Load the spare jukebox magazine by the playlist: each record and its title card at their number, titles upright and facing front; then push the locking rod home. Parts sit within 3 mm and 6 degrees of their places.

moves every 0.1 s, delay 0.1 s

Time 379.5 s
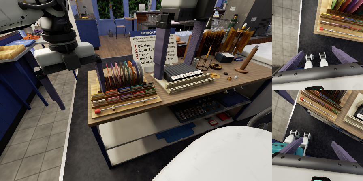C538 R525544325500600500579500562128e594498305 L452571322500600500579500562128e422515254 E462539

hold
R500497500 L500497500
R500490500e500491500 L500490500e500491500
R500482500e500482500 L500482500e500482500
R500479500e500479500 L500479500e500479500
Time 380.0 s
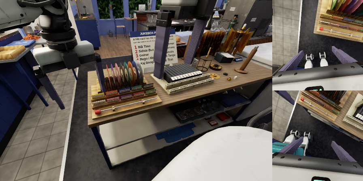C538 R525544325500600500579500562128e594499304 L452570322500600500579500562128e423516254 E462539

R500481500e500480500 L500481500e500481500
R500486500e501484501 L500487500e499484500
L500495500
hold
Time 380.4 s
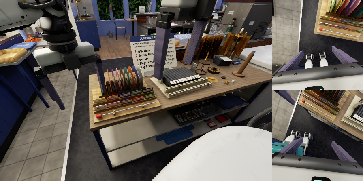C538 R525544325500600500579500562128e594498305 L452571322500600500579500562128e422516254 E462539

hold
hold
hold
B500500499
B500500493
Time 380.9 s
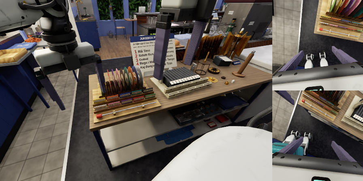C538 R525544325500600500579500562128e594498305 L452571322500600500579500562128e422515254 E462539

B500500482
B500500470
R501500500 L502500500 B500500458
R501500500 B500500448
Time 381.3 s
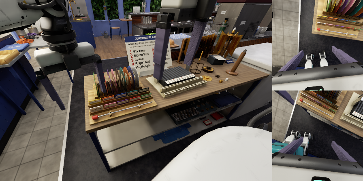C538 R525544325500600500579500562128e594498305 L452571322500600500579500562128e422515254 E462539

B500500440
R501500500 B500500434
R501500500 L500499501 B500500430
B500500427
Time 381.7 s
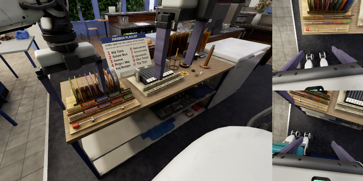C538 R525544325500600500579500562128e594498305 L452571322500600500579500562128e423515254 E462539

L501500500 B500500425
B500500426
B500500430
B500500435
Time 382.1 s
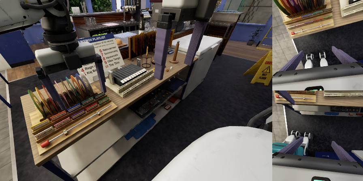C538 R525544325500600500579500562128e594498305 L452571322500600500579500562128e423515254 E462539

B500500442
B500500451
L499500500 B500500461
B500500471
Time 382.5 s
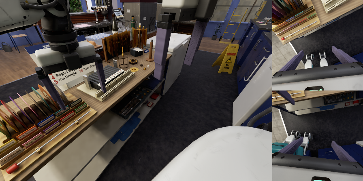C538 R525544325500600500579500562128e594498305 L452571322500600500579500562128e423515254 E462539

R499500500 B500500483
R498500500 L499500499 B501500494
B509500500
B521500501
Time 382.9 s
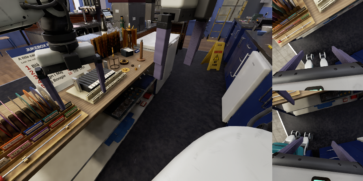C538 R525544325500600500579500562128e594498305 L452571322500600500579500562128e422515254 E462539

B534500500
B545500500
B554500500
B559500500
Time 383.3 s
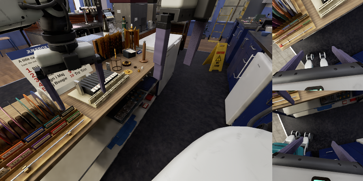C538 R524544325500600500579500562128e594498305 L452571322500600500579500562128e422515254 E462539

B561500500
B560500500
L500500500 B557500500
B550500500
